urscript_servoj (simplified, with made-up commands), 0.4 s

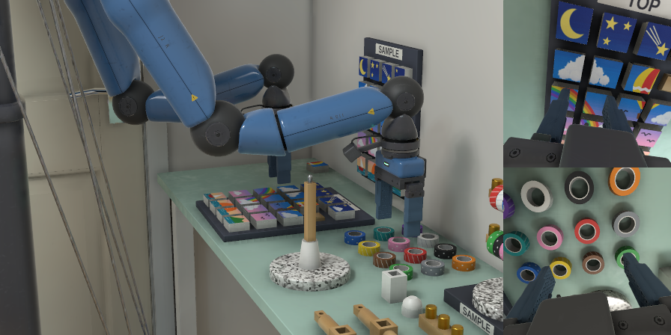R joints 17 23 82 0 -105 -17, 549 -362 77, 0 0 -100, 0 -100 0, 94. L joints -29 13 96 -1 -108 27, 461 4 76, 3 0 -100, -3 -100 0, 46. Torso joints 709. Base. Camera -149 -1628 568, 31 91 -26, 95 -32 -1
right: servoj([0.3019, 0.3993, 1.4374, -0.0001, -1.8368, -0.3020])
right: rq_move(0)
left: servoj([-0.5098, 0.2298, 1.6813, -0.0102, -1.8872, 0.4799])
left: rq_move(130)
set_torso([0.709])
set_base([0.000, 0.000, 0.0000])

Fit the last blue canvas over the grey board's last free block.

left: servoj([-0.2888, 0.2631, 1.6348, -0.0340, -1.7900, 0.2774])
set_base([0.000, 0.000, -0.0001])
